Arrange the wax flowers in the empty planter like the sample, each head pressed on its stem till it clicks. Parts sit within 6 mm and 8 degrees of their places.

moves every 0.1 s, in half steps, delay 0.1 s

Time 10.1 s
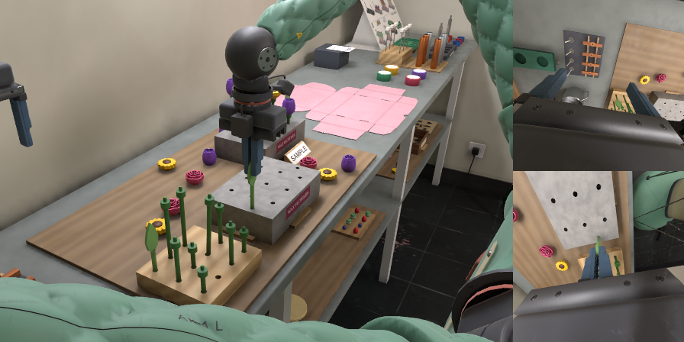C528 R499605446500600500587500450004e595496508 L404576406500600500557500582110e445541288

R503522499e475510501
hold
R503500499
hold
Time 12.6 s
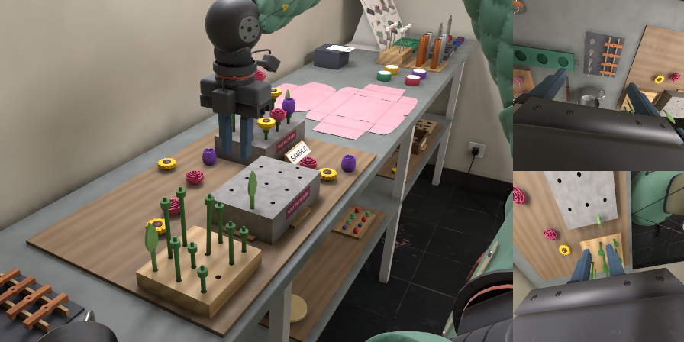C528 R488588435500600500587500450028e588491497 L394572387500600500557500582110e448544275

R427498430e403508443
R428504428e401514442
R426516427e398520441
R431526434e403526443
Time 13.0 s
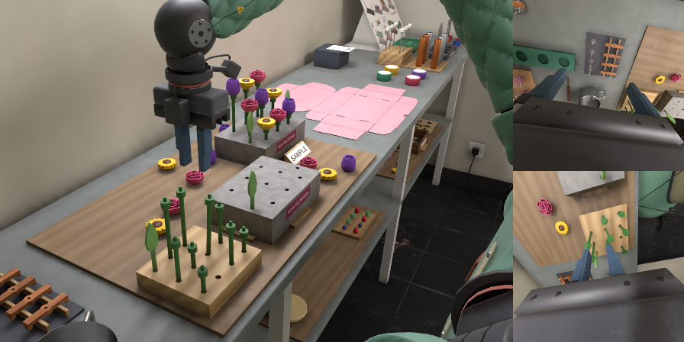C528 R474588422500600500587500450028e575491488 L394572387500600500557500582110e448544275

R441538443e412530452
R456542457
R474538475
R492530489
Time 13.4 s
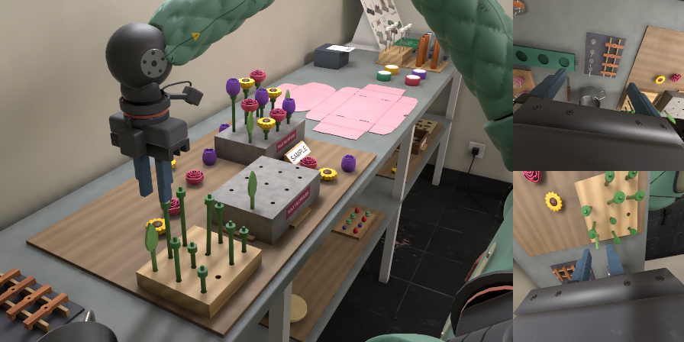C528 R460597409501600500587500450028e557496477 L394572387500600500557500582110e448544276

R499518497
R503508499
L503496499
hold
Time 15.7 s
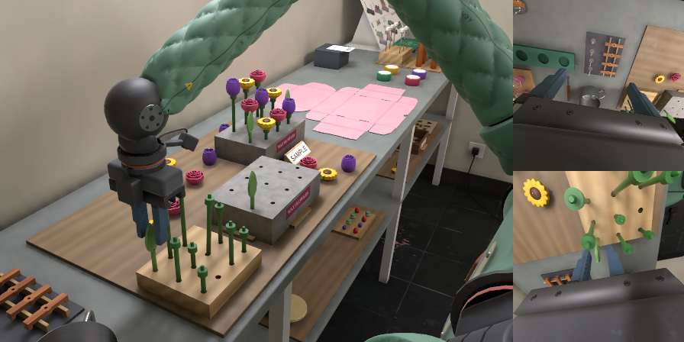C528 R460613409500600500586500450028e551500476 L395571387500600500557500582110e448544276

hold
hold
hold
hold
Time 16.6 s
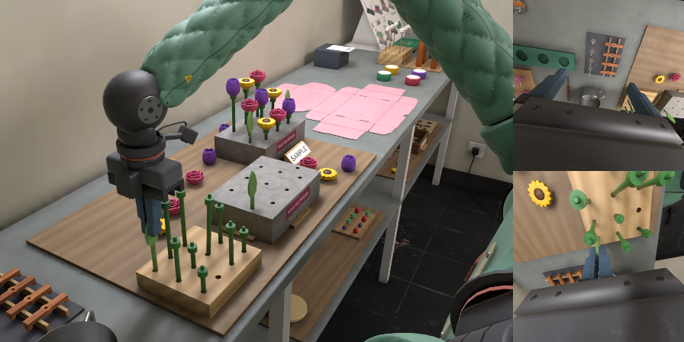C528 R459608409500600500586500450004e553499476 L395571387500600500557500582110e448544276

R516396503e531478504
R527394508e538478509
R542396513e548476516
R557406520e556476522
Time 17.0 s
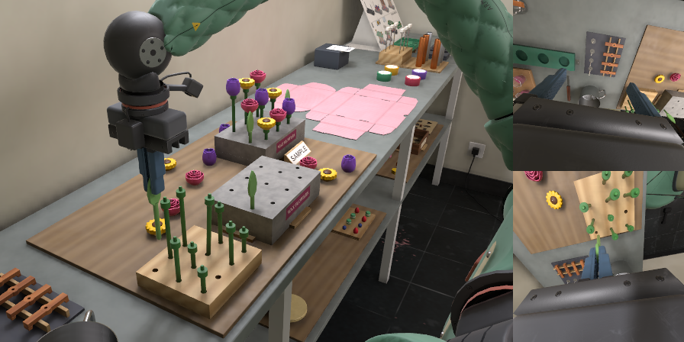C528 R463588410500600500586500450004e562493477 L395571387500600500557500582110e448544276

R571418527e566478529
R584432533e572482536
R590450540e573488543
R594464549e576492549
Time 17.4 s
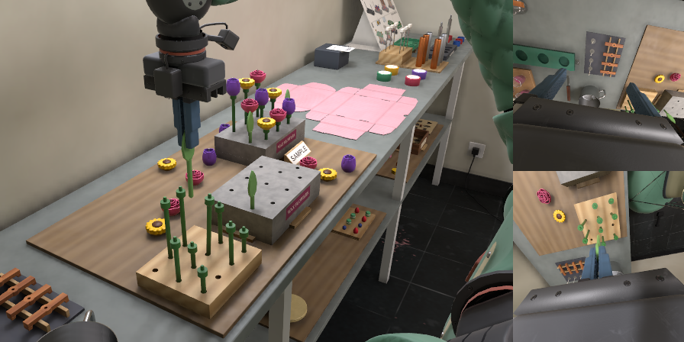C528 R478573416500600500586500450004e578487483 L395571387500600500557500582110e448544276

R594478558e579500553
R589490564e576510556
R586498571e576516560
R581506576e575522562
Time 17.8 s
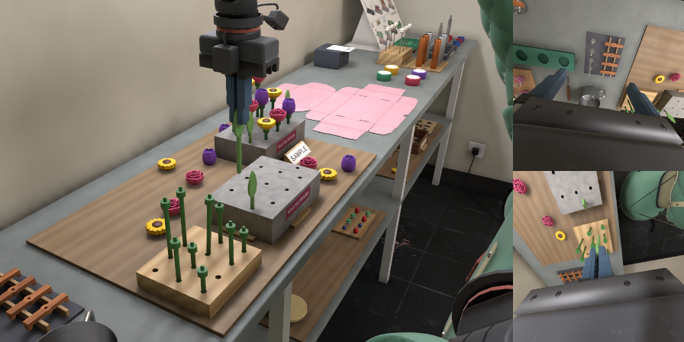C528 R496569428500600500586500450004e598486494 L395571387500600500557500582110e448544276

R573514579e566532566
R567522583e553560589
R562526589e550568592
R555530594e554562578
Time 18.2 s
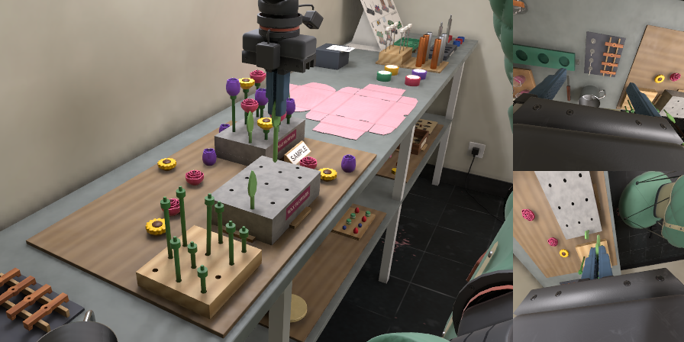C528 R511573445500600500586500450004e615492509 L395571387500600500557500582110e448544276

R546530595e553552560
R542534595
R534536596500500500500e538582573
R530538596e534588573
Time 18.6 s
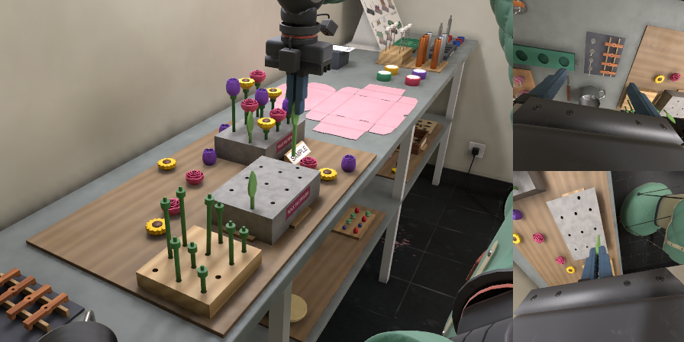C528 R520580465500600500586500450004e628505524 L395571387500600500557500582110e448544275

R522538590e530570554 L503498504
R515534580e526550534
R510528558e514534522
R509522542
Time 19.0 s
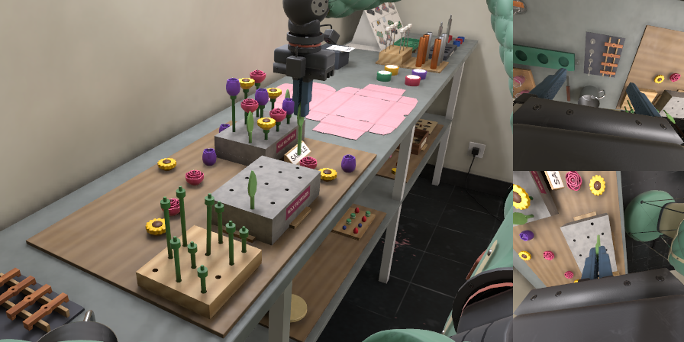C528 R523588483500600499586499449004e637520536 L395572387500600500557500582110e448544275

R505512522
hold
R501500503
hold
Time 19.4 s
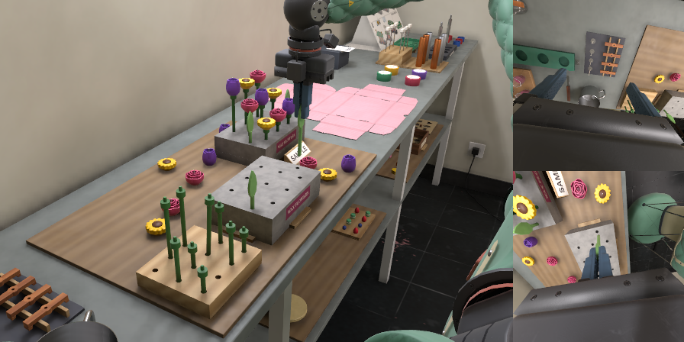C528 R524591487500600500586500450004e639523538 L395571387500600500557500582110e448544275

hold
hold
R504508502
R501520503
R500530504
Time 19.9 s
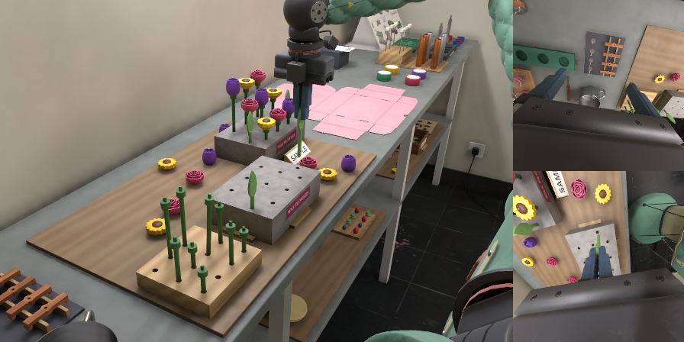C528 R524592487500600500586500450004e639524538 L395571387500600500557500582110e448544275

R501530503
R502524501
R503518499e486502502
R503518499
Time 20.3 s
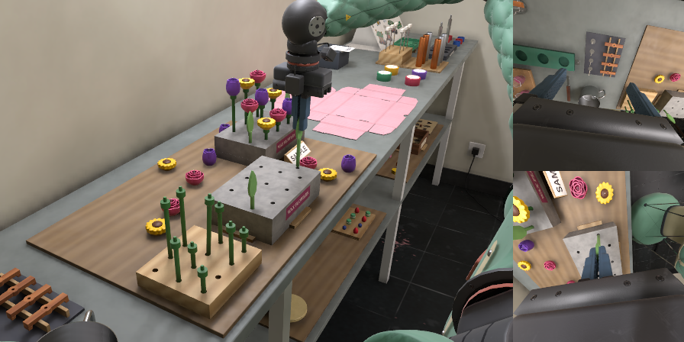C528 R523599488500600500586500449004e637526540 L395571387500600500557500582110e448544275

R504522497
R503534499
R503540499
R503534499
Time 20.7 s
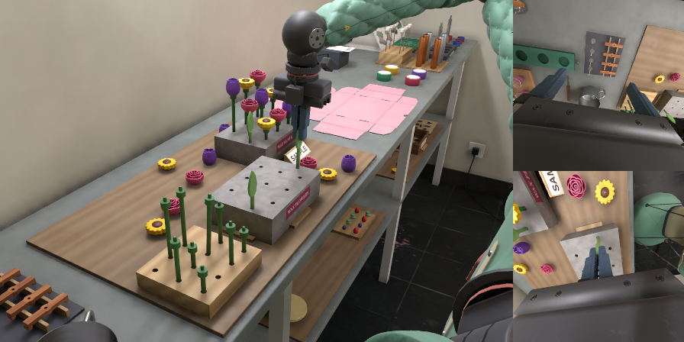C528 R523606488500600500586500450004e636528541 L395571387500600500557500582110e448544275

R503522499
R503510499e487500500
hold
hold
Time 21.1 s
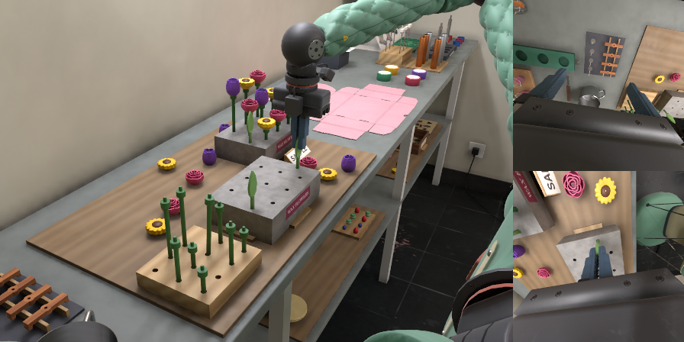C528 R523609488500600500586500450004e635529541 L395571387500600500557500582110e448544275

hold
R503500499500500500516
hold
hold
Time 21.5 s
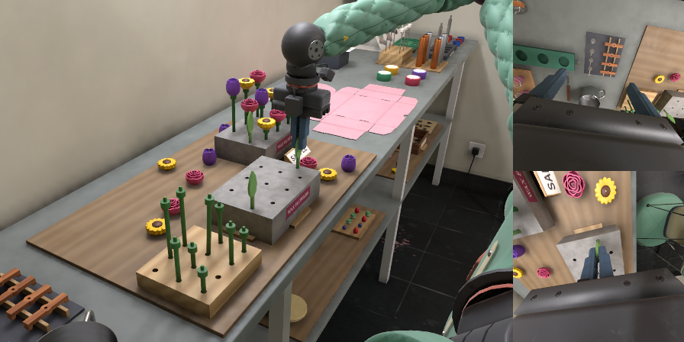C528 R523609487500600500586500450016e635528541 L395571387500600500557500582110e448544275

hold
hold
hold
hold
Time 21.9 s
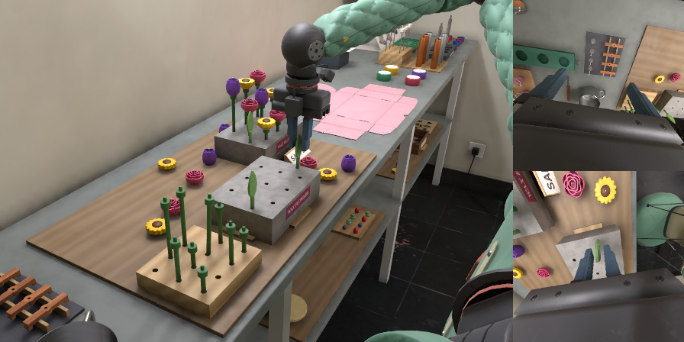C528 R523609487500600500586500450020e635528541 L395571387500600500557500582110e448544275

R502484501
R502466501
R504444502500498500500
R506434505500496500500e508486493
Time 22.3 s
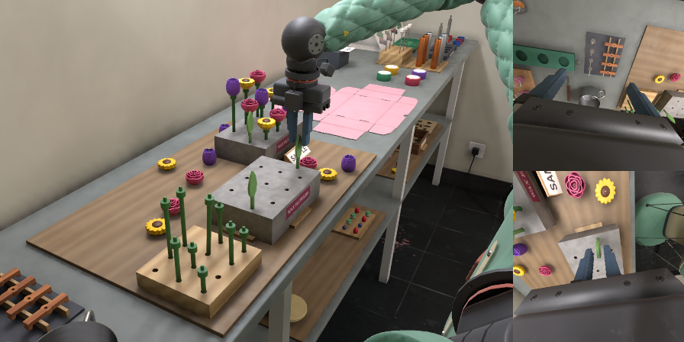C528 R523605487500600500586500450020e636528541 L395572387500600500557500582110e448544275

R507442514500490500500e511492496
R509464522500482500538e511508505
R513496533500474500500e510528516
R515520543500466500500e514538522
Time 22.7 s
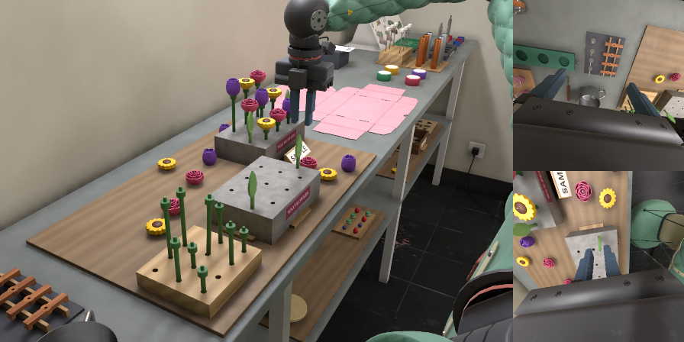C528 R525596492500600500592500461037e641528541 L395571387500600500557500582110e448544275

R518540546500464500500e513546524
R519550544500464500500e513548524
R519556544500464500500e515550525
R519560544500462500500e513552524
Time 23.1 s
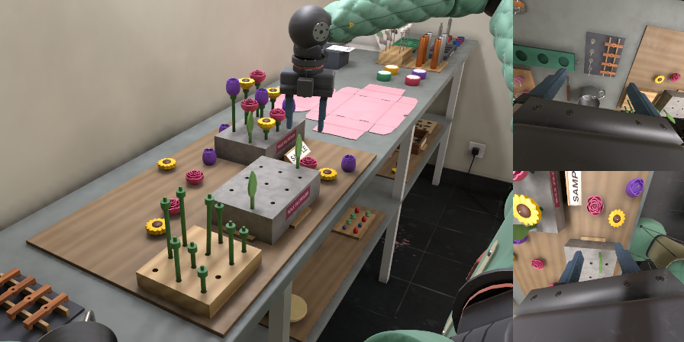C528 R528606501500600500599500486058e646538546 L395571387500600500557500582110e448544275

R519562544500462500500e512560526
R517560543502464501500e511576529
R515554543502466501500
R514544535500470500500
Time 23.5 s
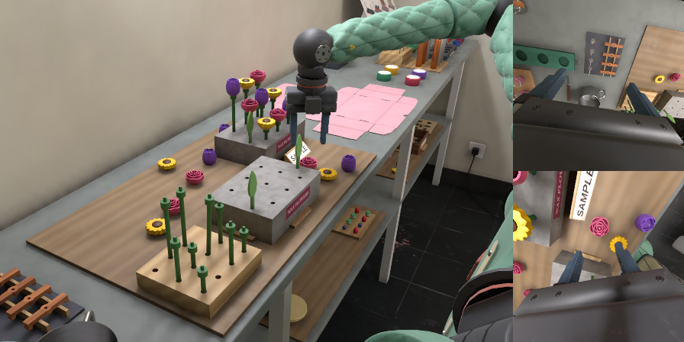C528 R531617509500600500600500510058e649548550 L395571387500600500557500582110e448544275

R512528526500478500500
R509518518500486500500
R504506511502492501500
R503500504500496500500
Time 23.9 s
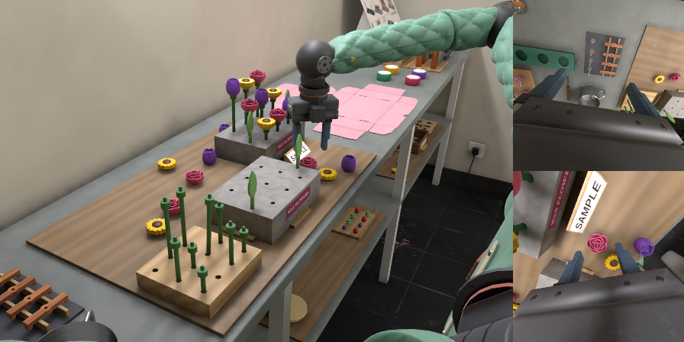C528 R533623515500600500597500524058e653556552 L395571387500600500557500582110e448544275

R502498501500498500500
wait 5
R501498498
hold
hold
R501496498
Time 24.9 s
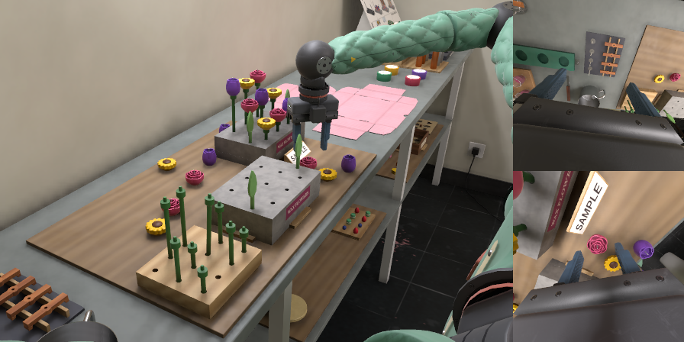C528 R532624515500600500597500525058e653556552 L395571387500600500557500582110e448544275

hold
R501500498
R501510498
R501522498
R501536498
R501544498e481510507
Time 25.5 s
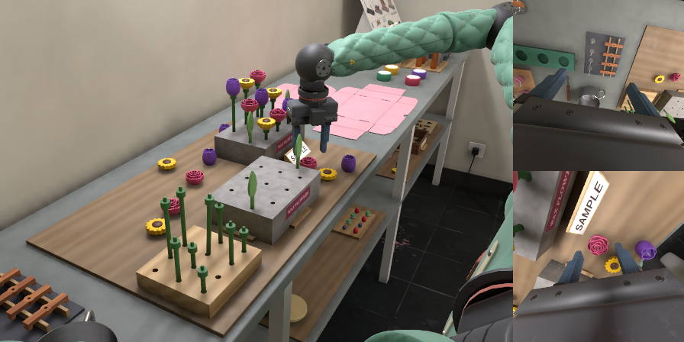C528 R532626515500600500597500525058e652557552 L395571387500600500557500582110e448544275

R501538498e482506505
R501524498
hold
hold
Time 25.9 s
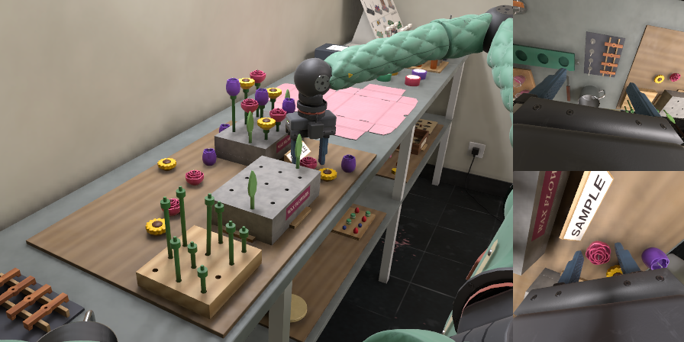C528 R532634515500600500597500525058e651559553 L395572387500600500557500582110e448544275

hold
R501498498
R501498498500498500476
hold
hold
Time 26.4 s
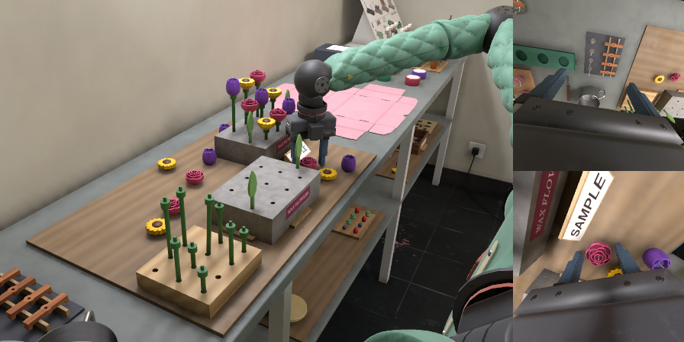C528 R532634515500600500597500526058e651559553 L395571387500600500557500582110e448544275

R503498499
R503496499
R503482499
R501464498500500500492
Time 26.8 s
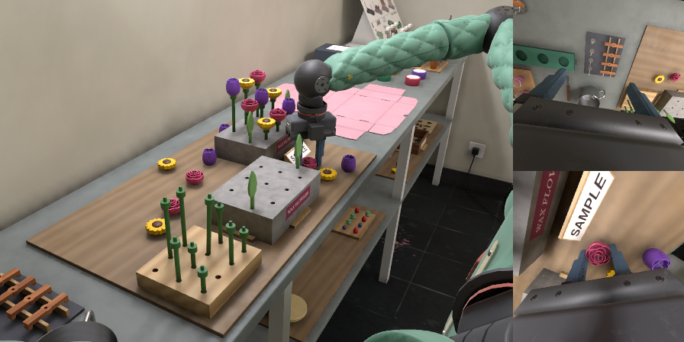C528 R532634515500600500597500526040e651559553 L395571387500600500557500582110e448544275

R496436494
R489414486500500500504e482462491
R478402472e466446488
R466402460e451438486
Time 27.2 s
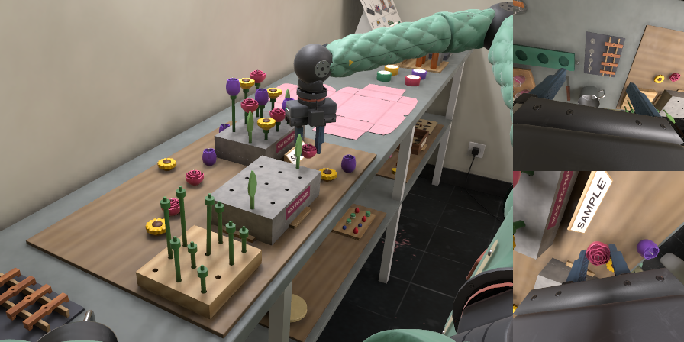C528 R531623514500600500597500526038e651555552 L395571387500600500557500582110e448544275

R456410448
R451422439
R446430431e419440480
R445436425e413438474
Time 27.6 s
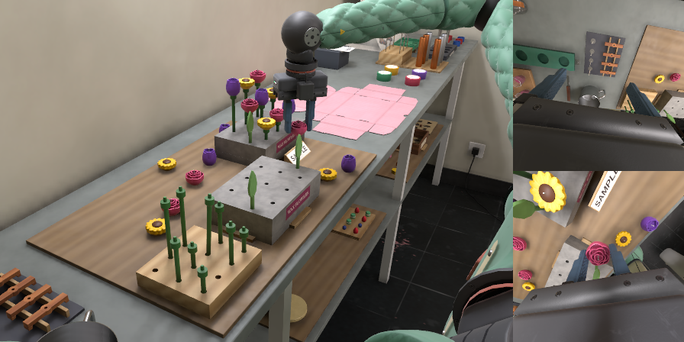C528 R522605504500600500597500526038e640543548 L395571387500600500557500582110e448544275

R443444420e409444473
R444450416e408450470
R446458413e410452466
R447462411e409454464
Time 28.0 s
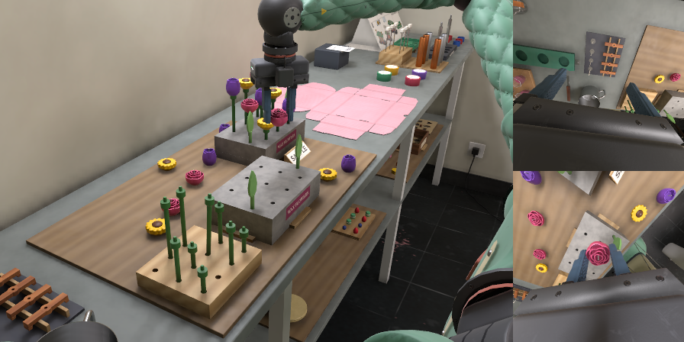C528 R510593487501600500597499526038e624530542 L395572387500600500557500582110e448544275

R450468408e410460462
R453472407e409464459
R455476404e409464455
R456478402e410466451
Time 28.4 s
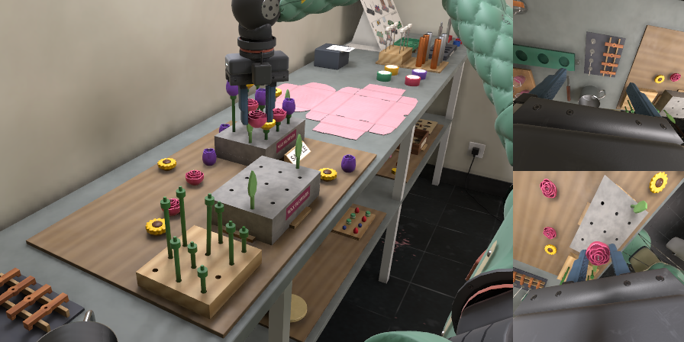C528 R499587468501600500597499526038e607520533 L395572387500600500557500582110e448544275

R459480399e412470447
R464484399e415476447
R465488395e414476444
R467492396e415480440
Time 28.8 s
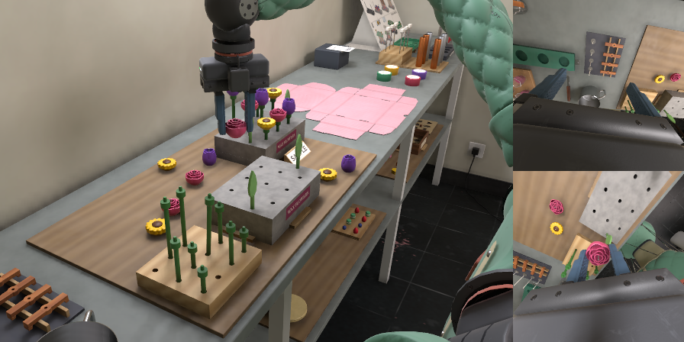C528 R490583447500600500597499526038e591512522 L395572387500600500557500582110e448544275

R473496403e423484444
R479498413e432490448
R487500434e444494460
R493502455
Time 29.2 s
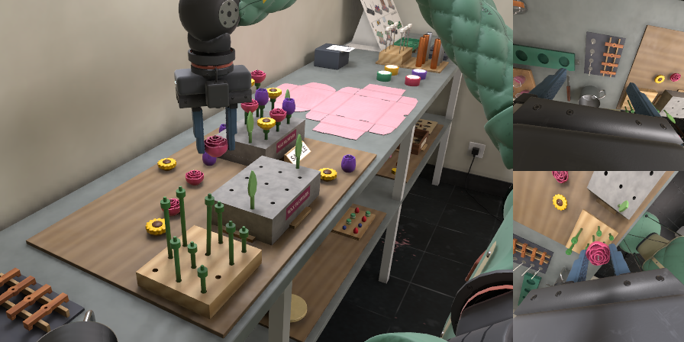C528 R484582427500600500597499526038e577507510 L395572387500600500557500582110e448544275

R497500474
R500498487
hold
R503498499
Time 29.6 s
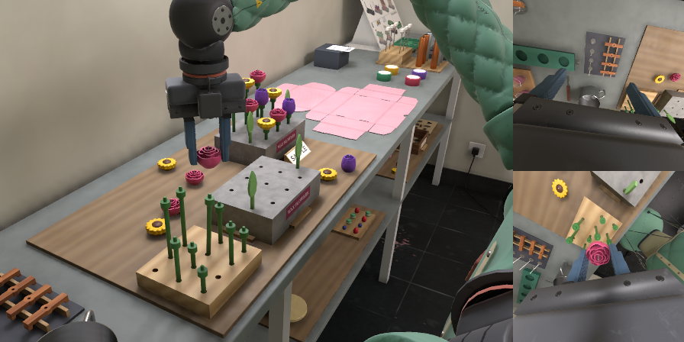C528 R482583420500600500597500526038e572506506 L395571387500600500557500582110e448544276

hold
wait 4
R505496503
hold
hold
